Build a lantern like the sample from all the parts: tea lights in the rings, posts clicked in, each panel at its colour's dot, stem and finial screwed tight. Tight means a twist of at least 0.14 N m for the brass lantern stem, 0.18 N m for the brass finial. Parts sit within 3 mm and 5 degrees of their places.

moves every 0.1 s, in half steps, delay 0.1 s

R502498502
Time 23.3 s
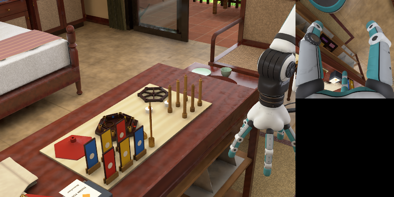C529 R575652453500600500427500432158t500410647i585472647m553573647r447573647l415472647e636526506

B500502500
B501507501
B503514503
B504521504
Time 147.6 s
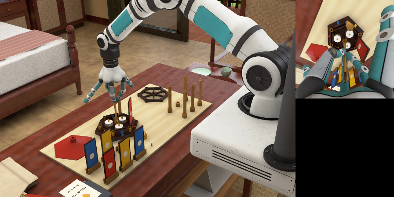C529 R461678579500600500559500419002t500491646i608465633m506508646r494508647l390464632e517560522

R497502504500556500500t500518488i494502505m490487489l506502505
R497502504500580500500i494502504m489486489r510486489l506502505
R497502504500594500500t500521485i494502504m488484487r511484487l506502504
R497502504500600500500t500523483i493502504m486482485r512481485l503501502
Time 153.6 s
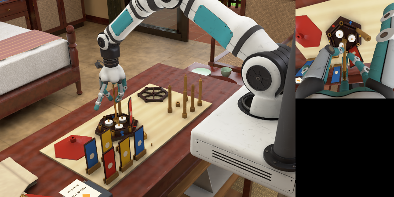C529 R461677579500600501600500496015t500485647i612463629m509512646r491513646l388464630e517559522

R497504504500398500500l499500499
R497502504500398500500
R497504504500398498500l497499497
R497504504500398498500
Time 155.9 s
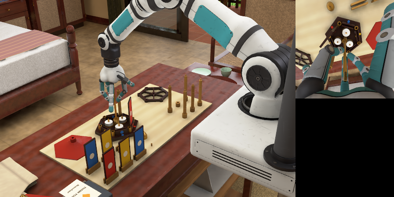C529 R461678579499600500406499533015t500485647i613463629m509512646r491513646l388464630e517559523

hold
Rt500502500m499499500r501499500l499500499
Rt500505500m498496500r502497500
Rr502496500
Rt500505500m497496500r502496500
Rt500505500m497496500r503496500l498499498
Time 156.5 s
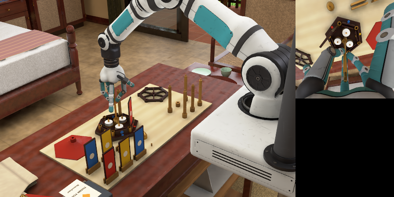C529 R461678579499600500406499533008t500489647i613463629m508509647r492510646l389464631e517559523

Rt500500499m496496500r503496500
Rm500500499r502498500
Rt500509495i499500501m495494495r504495496l499500499
Rt500519489i495502505m490488489r509489490l502501502
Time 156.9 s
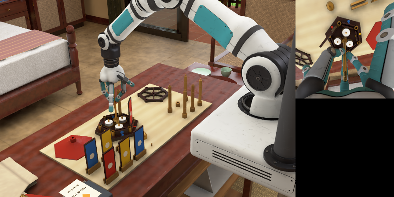C529 R461677579499600500406499533005t500489647i613463629m507508647r494508648l388464630e517559523

R497504504t500523486i494502505m488484487r511485487l506502505
R495504503500508500500t500518489i494502505m490486490r509487490l508502506
R495502505500536500500t500517489i494502505l507502506
R495502505500566500500i494502505m489486489r510487489l506502505
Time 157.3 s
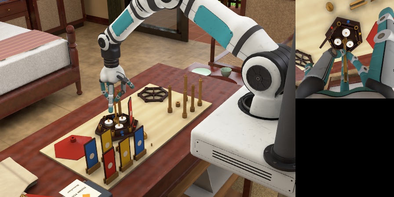C529 R461678579499600500410499544002t500492646i606466635m506508647r494508646l396466637e517559523

R495504503500588500500t500520486i494502505m488484487r511485488l506502504
R495502503500598500500t500522484i494502504m486483485r512483486l504501503
R495502505500602500500t500524483i497501502m486482484r512482485
R497502506500604500500l503501502
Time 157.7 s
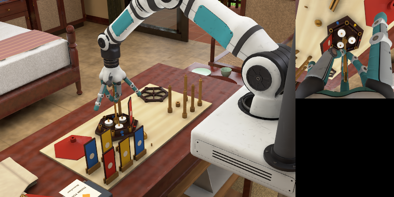C529 R461678579499600500452499588002t500492646i599468640m506507646r495508646l401467640e517559522

R497502506500604500500i497501502l500501500
R497502506500600500500
R497502506500588500500l500500499
R497502506500568500500t500516490i499500500m490488491r508488491l501500501
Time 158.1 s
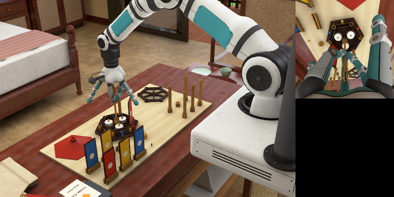C529 R461678579500600500534500594002t500492646i597469642m506507646r494507646l401468641e517559522

R497502506500536500500t500504498i501500499m498497498r502497498
Rt500499500i502499499m500501500r499500500
Rm500501500r499500500
Rt500500499m500501499r499500499
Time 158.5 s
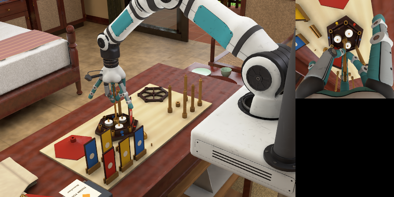C529 R461678579500600500548500588005t500490647i598468641m507508647r494509647l402468641e517559522

Rt500500499r499501499
R497504504t500498499m502503500r498503500
Rt500493499i504499497m504506500r496506500l496499497
Rt500488499i508498494m505509501r494508501l489496492
